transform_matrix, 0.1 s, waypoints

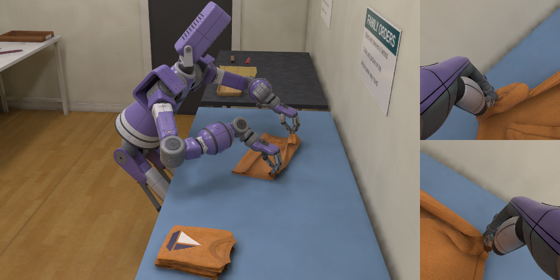R 576 -199 846, 25 0 -97, 97 0 25, 0, tips 17 48 121, 21 57 126, 4 52 124, -13 49 122. L 580 100 886, 23 0 -97, -97 0 -23, 0, tips 14 -47 121, 21 -53 125, 4 -56 125, -12 -50 122. Base. Camera 913 -1797 1720, -33 85 -42, 93 36 0
right matrix: 0.001 0.968 0.251 0.576 1.000 -0.001 -0.002 -0.199 -0.002 0.251 -0.968 0.846; gripper: 0.000; thumb: 0.017 0.048 0.121; index: 0.021 0.057 0.126; middle: 0.004 0.052 0.124; ring: -0.013 0.049 0.122
left matrix: -0.001 -0.972 0.234 0.580 -1.000 0.002 0.003 0.100 -0.004 -0.234 -0.972 0.886; gripper: 0.000; thumb: 0.014 -0.047 0.121; index: 0.021 -0.053 0.125; middle: 0.004 -0.056 0.125; ring: -0.012 -0.050 0.122
base: 0.000 0.000 0.000

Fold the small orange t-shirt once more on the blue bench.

right matrix: 0.002 0.955 0.296 0.565 1.000 -0.001 -0.001 -0.198 0.000 0.296 -0.955 0.846; thumb: 0.021 0.078 0.102; index: 0.020 0.032 0.114; middle: 0.004 0.043 0.118
left matrix: 0.000 -0.967 0.255 0.558 -1.000 -0.001 -0.002 0.103 0.002 -0.255 -0.967 0.886; thumb: 0.021 -0.078 0.102; index: 0.019 -0.034 0.114; middle: 0.005 -0.043 0.118
